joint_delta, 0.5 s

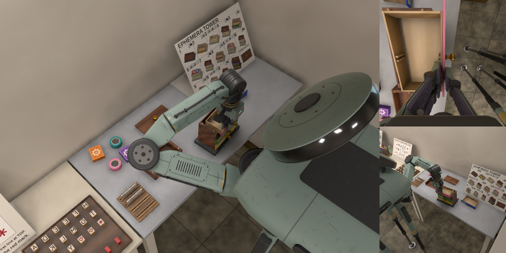R joints -38 101 61 137 -118 -97 -19, 463 -172 963, 1 -7 -100, -100 -7 0, 6. Torso joints 621. Base. Camera 56 503 2005, 39 -44 -81, -74 -67 0

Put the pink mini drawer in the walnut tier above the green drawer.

R518500544506524503491494 B500500500
